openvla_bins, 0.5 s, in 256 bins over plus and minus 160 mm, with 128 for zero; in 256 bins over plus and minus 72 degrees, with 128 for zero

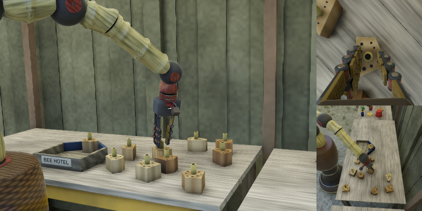R 16 132 1386, -10 89 44, 92 -9 39, 30. Camera 416, -3 -99 -15

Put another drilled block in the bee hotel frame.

128 128 128 128 128 128 1
